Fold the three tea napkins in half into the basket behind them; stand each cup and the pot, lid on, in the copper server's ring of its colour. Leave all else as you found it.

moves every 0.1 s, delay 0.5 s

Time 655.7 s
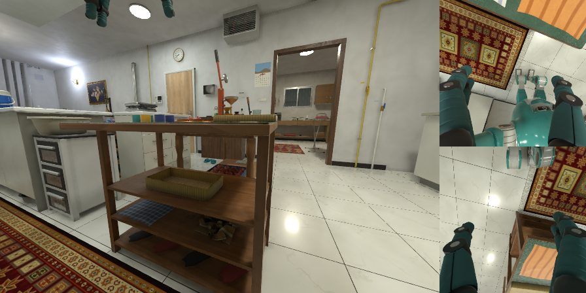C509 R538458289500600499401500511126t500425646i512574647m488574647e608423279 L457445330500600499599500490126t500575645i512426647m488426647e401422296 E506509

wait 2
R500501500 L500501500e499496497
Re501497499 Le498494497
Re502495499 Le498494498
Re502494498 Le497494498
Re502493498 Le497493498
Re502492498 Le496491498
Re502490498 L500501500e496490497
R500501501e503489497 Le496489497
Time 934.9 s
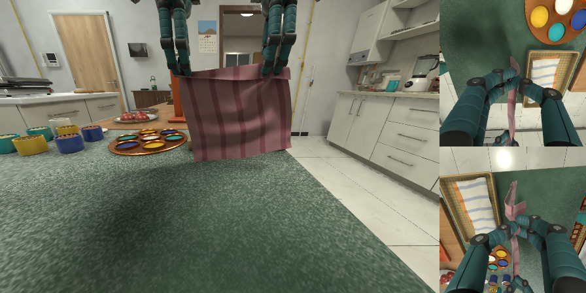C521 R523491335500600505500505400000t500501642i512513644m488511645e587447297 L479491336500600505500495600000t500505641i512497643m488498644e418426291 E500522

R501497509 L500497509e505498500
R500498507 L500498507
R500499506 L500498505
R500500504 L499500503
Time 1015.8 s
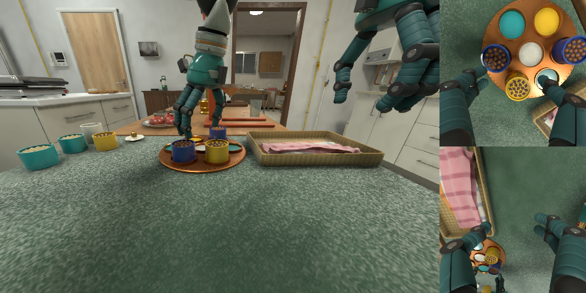C522 R552508306500600500500500400071t500455645i512544646m488544647e618454272 L483525336482597514560500580083t500551645i512450647m488451647e428443297 E500522

L462500511500497500500
L462500511
L462500511500498500500
L462500511500498500500
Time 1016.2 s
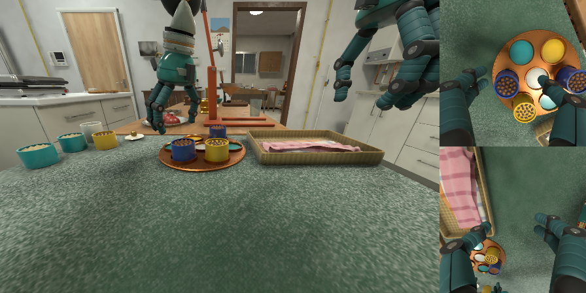C522 R552507306500600500500500400071t500455645i512544646m488544647e618453272 L467524341481597513557500582083t500551645i512450647m488451647e417442294 E500522

L462500511500498500500e482501491
L463500510500498500500e485500492
L464500510501498500500
L465501510501498501500
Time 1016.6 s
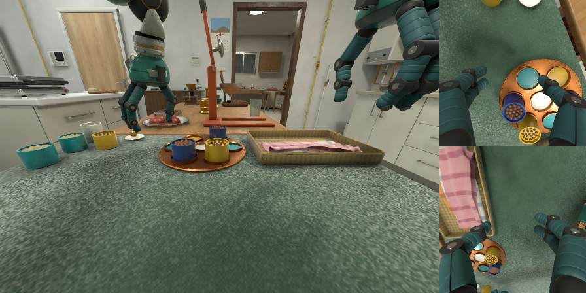C522 R552507306500600500500500400071t500455645i512544646m488544647e618453272 L449524345481597512555500584083t500551645i512450647m488451647e407443291 E500522

L466500510500498501500
L470500508500498500500
L475501507500498500500
L478503506
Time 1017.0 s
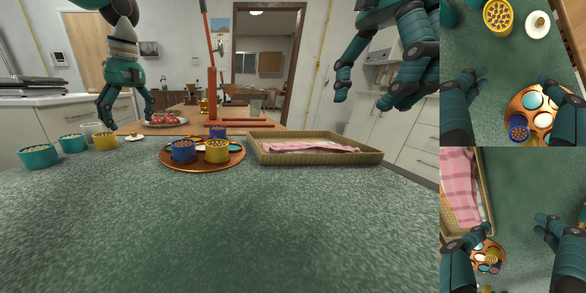C522 R552508306500600500500500400071t500455645i512544646m488544647e618453272 L433525350481598511552500585083t500551645i512450647m488451647e399445287 E500522

L482508505500499500500
L486509505
L489508504500499500500
L492507502
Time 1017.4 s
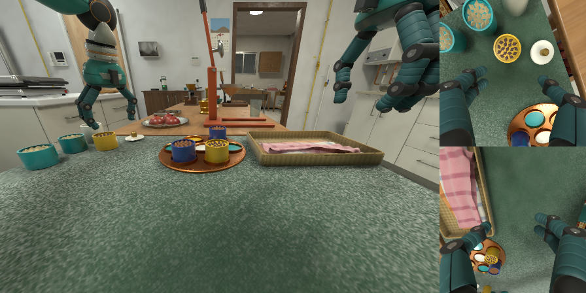C522 R552508306500600500500500400071t500455645i512544646m488544647e618454272 L419525353481598511549500587083t500551645i512450647m488451647e395447285 E500522

L495504501
L497502501
hold
hold
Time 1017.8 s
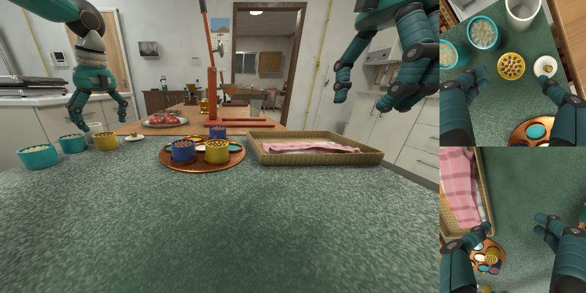C522 R552508306500600500500500400071t500455645i512544646m488544647e618454272 L411528356481598510548500588083t500551645i512450647m488451647e393450284 E500522

hold
L500501500
L500503500
L500506499
